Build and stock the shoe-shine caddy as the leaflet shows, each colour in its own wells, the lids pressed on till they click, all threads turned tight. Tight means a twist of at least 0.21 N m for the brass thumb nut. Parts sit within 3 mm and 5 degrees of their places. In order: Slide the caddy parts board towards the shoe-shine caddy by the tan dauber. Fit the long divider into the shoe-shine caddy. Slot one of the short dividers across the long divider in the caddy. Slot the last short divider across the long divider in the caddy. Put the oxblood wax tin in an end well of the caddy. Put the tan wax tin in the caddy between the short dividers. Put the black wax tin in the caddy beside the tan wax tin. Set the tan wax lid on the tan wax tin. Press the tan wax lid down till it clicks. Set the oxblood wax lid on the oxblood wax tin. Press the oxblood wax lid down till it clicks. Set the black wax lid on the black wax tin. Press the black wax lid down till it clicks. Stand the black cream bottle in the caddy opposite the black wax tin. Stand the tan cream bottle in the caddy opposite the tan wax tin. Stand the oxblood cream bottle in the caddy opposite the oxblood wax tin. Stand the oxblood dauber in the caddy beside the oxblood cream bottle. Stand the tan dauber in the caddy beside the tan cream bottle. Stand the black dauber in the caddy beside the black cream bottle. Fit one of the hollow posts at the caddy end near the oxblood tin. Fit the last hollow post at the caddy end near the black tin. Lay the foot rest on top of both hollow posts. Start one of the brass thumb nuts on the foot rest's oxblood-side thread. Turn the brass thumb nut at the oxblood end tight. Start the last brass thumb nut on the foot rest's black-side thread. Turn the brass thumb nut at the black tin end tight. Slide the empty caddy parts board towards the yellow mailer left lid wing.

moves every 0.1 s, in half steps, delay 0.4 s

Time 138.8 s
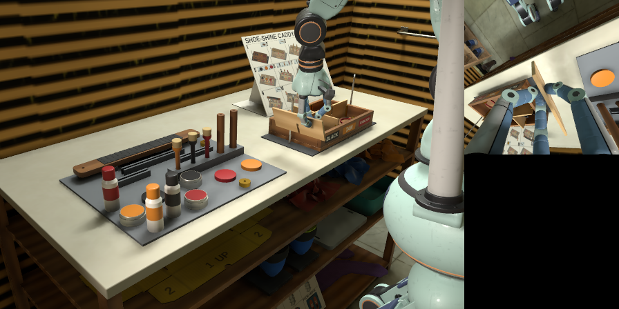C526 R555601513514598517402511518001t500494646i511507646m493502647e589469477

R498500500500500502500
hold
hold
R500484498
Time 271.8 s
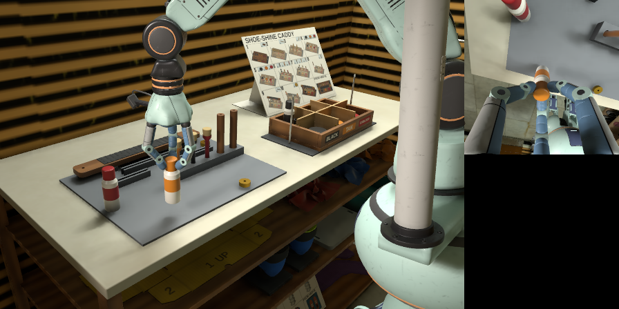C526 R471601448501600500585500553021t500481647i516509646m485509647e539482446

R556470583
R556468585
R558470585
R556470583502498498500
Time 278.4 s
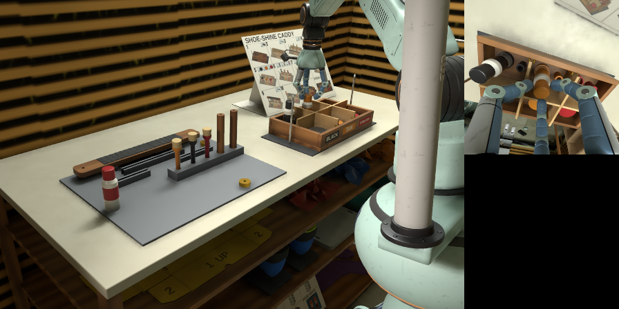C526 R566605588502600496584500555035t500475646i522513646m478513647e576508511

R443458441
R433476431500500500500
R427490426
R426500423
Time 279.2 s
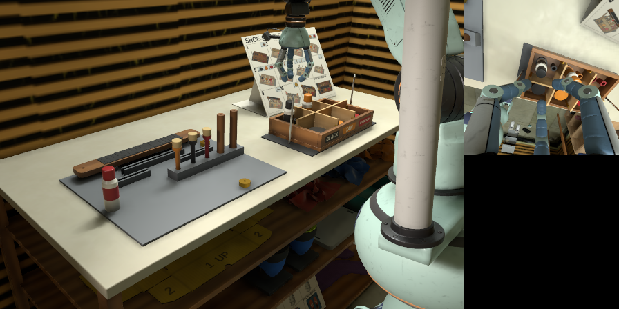C526 R547587568502600497584500555040t500472646i524514646m476514647e570490495

R426506423
R428508424502502502500
R426508423
R426508425
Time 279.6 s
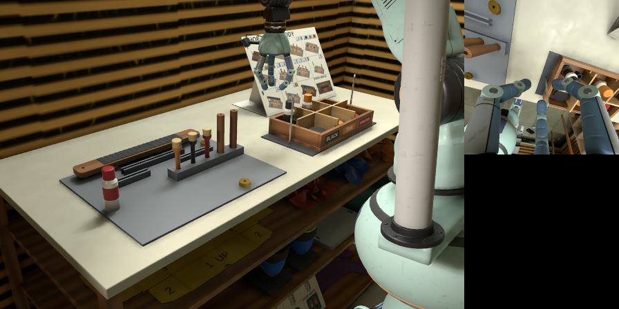C526 R532589553502600497584499555040t500472646i524514646m476514647e564485485

R424508423
R426506425
R428506424
R428508424
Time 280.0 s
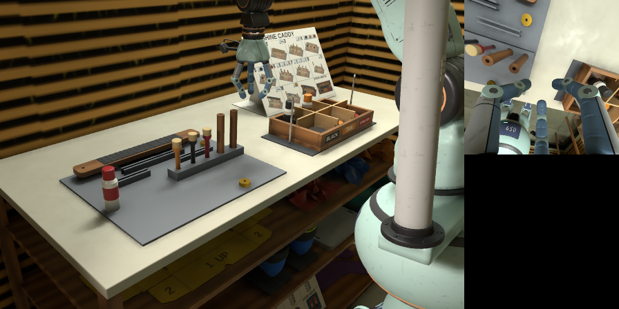C526 R514591534502600498584499554040t500472646i524514646m476514647e559482477

R426508423
R426508423
R426508423
R424508423
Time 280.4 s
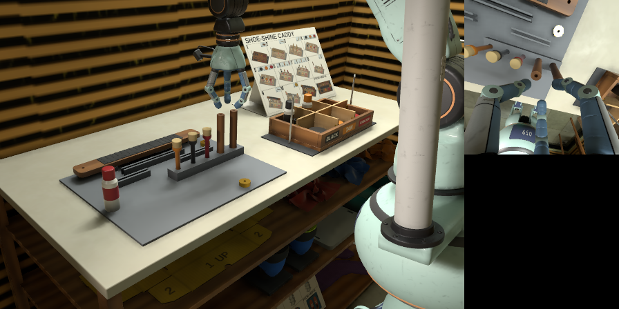C526 R499592520502600499584499554040t500472646i524514646m476514647e553481471

R426506423
R426506423502500502500
R426508425
R424508423
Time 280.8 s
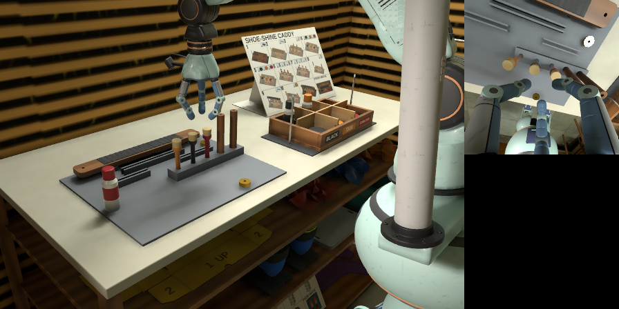C526 R481594501502600499584499554040t500472646i524514646m476514647e545484466

R426508423
R428508424
R429506426
R431506429
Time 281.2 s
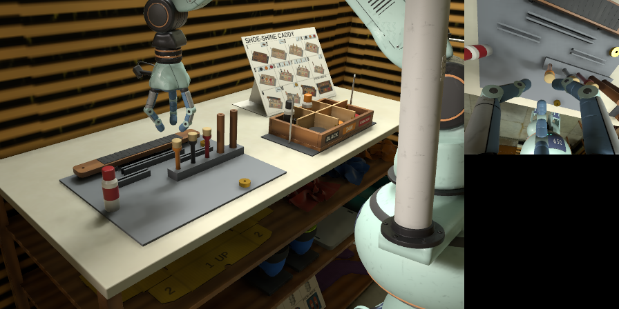C526 R464595484501600500584499554040t500472646i524514646m476514647e536488460

R437508438
R448510446500502500500
R460512457
R468516467500500502500
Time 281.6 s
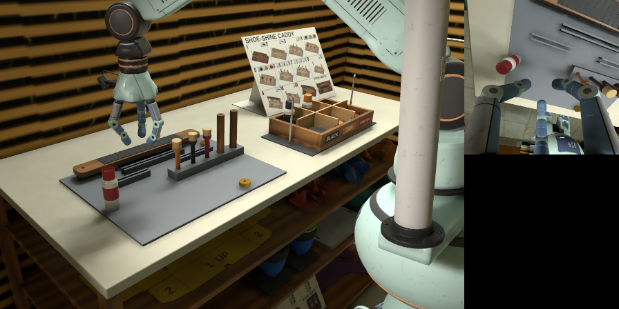C526 R448597467501600500584499554040t500472646i524514646m476514647e526495454

R480516479
R490516490
R495510497
hold
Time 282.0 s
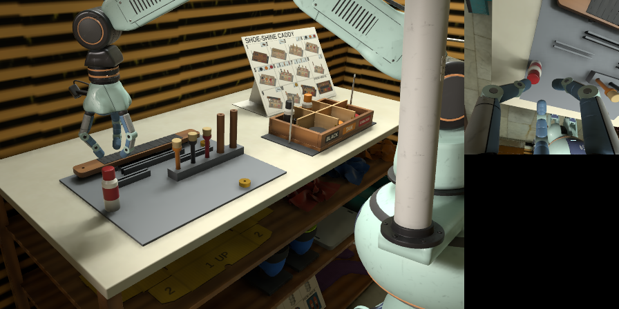C526 R439599457502600500585498553040t500472646i524514646m476514647e518504448

hold
hold
hold
R500512502
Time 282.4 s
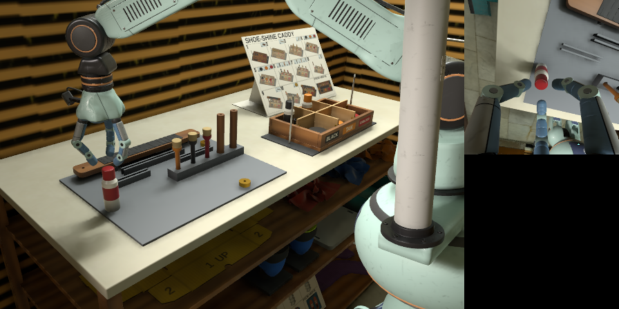C526 R435602454501600500584499554040t500472646i524514646m476514647e515507447

R500524500
R500530500
R500530500
R500526500
R500518500
hold
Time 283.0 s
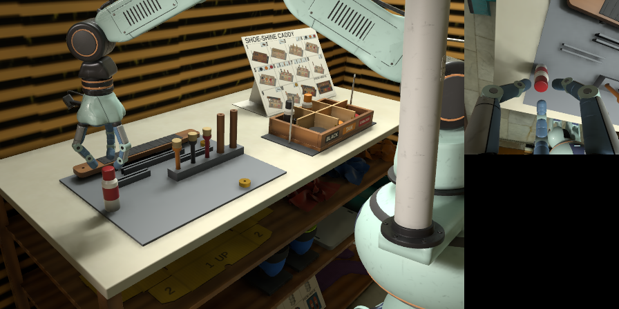C526 R435605454501600500584499554040t500472646i524514646m476514647e515508447

R500502500
Rt500505500i496498500m505497500
hold
Ri496498500
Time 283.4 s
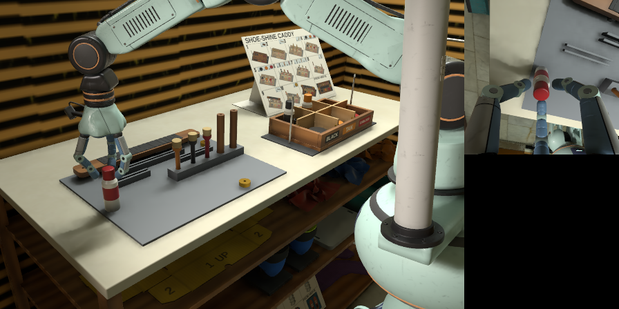C526 R435610454501600500584499554040t500472646i524514646m476514647e513511447

Rt500505500i496498500m505497500
Ri496498500m505497500
Rt500505500i496498500m505497500
Rt500505500i496497500m501499500
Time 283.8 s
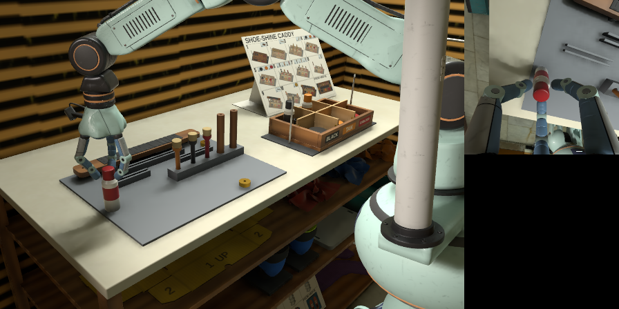C526 R435611454501600500584499554034t500475646i522513646m479512647e513511447

Rt500499500i496497500
Rt500503499i497498499m505497498
Rt500507497i492495496m511493495
Rt500509496i491495495m512493494
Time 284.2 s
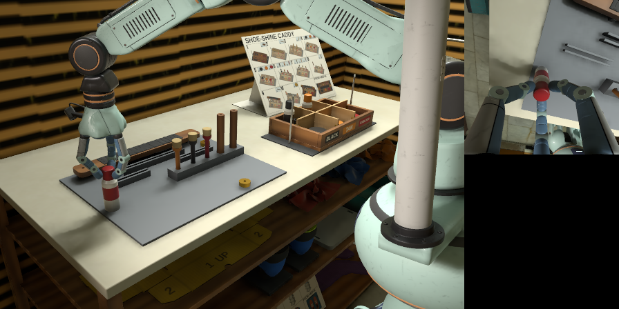C526 R435610454501600500584499554024t500480647i518511647m483510647e513511447

hold
hold
R500484500
R500466500
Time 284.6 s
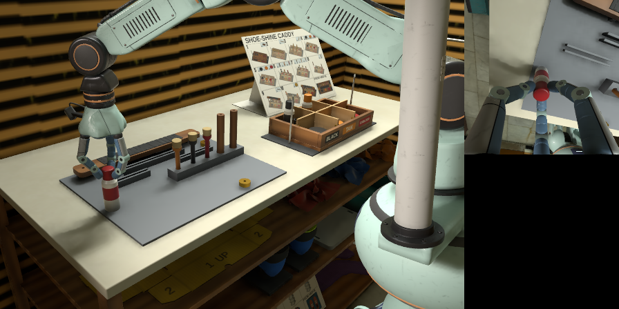C526 R435610454501600500584499554023t500480647i517510647m484509647e513511447

R500448500
R500436500
R500430500t500509496i490494495m511492494
R500430500t500510496i489494494m513492493
R500438500t500511495i487493493m514491492
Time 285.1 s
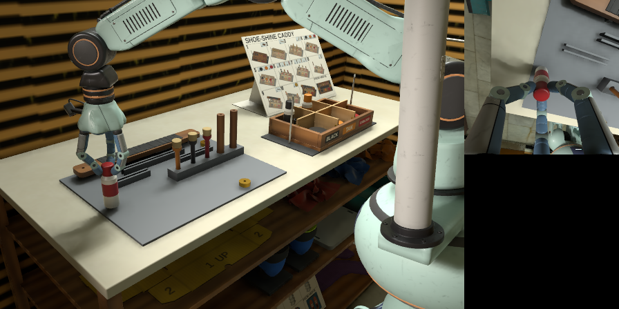C526 R435607454501600500584499554021t500481646i516509646m485509647e514509447

R500448500
R500460500
R500472500
R500486500
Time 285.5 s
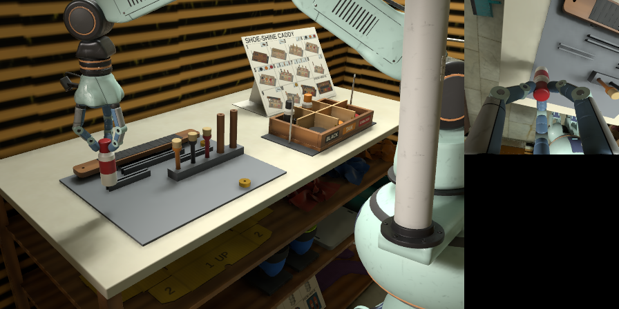C526 R435592454501600500584500553021t500481646i516509646m485509647e518504446

R500494500
hold
hold
hold
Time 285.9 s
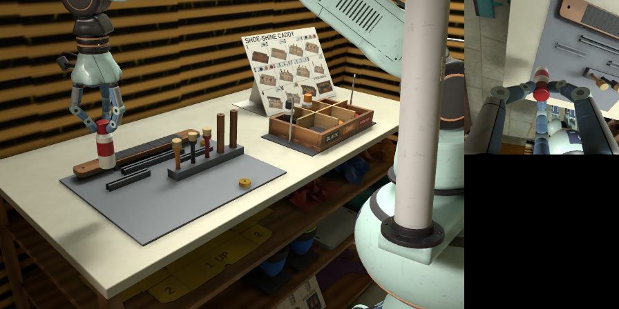C526 R435583454501600500585499553021t500481646i516509646m485509647e519501446

B500497500
B500491500
B500485500
B500479500
B501474500
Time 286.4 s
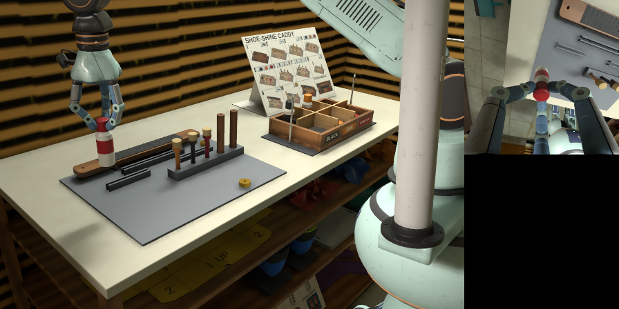C526 R435583454501600500584499553021t500481646i516509646m485509647e520501446

B501470500
B500467500
B500465499
B501465499
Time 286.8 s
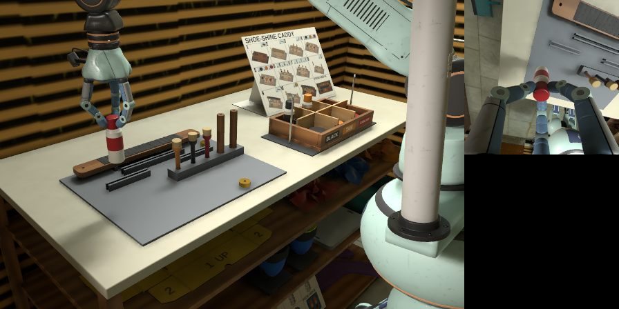C526 R439583458501600500584499553021t500481646i516509646m485509647e524501450

B501466500
B500469500
B500472500
B500475500
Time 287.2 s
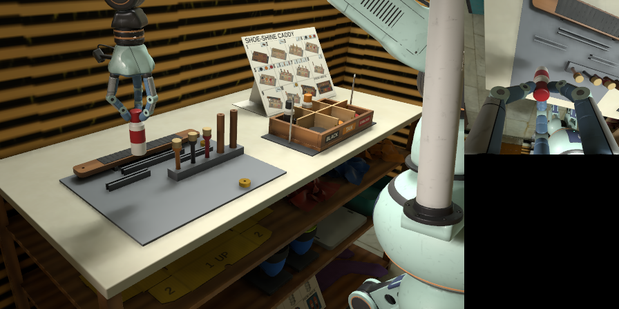C526 R451583470501600500585499553021t500481646i516509646m485509647e534501460

B501480500
B501486500
B500492500
Ri488492493m513490492
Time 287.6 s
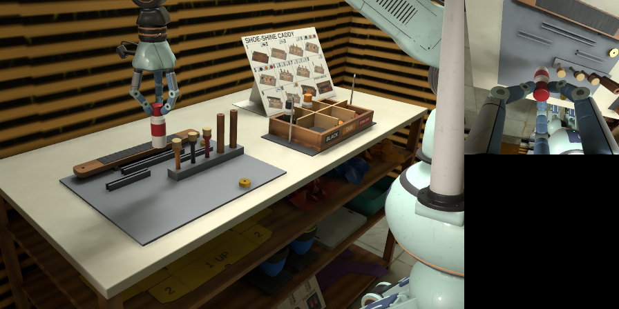C526 R460582480501600500585499553021t500481646i516509646m485509647e544501471

hold
hold
hold
hold
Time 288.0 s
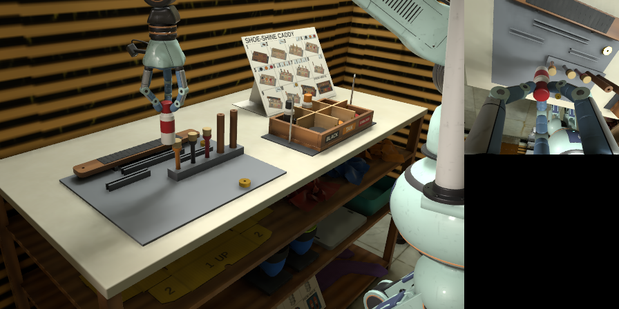C526 R464583484501600500585499553021t500481646i516509646m485509647e548501475

hold
hold
R502482502
R507464507
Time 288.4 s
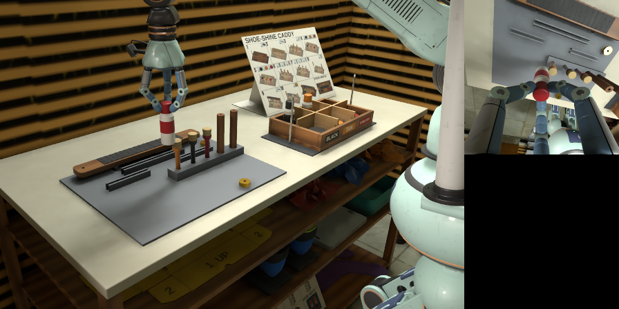C526 R464583484501600500585499553021t500481646i516509646m484508647e548501475

R522452521
R537454536
R554462556
R567474569
R574484577
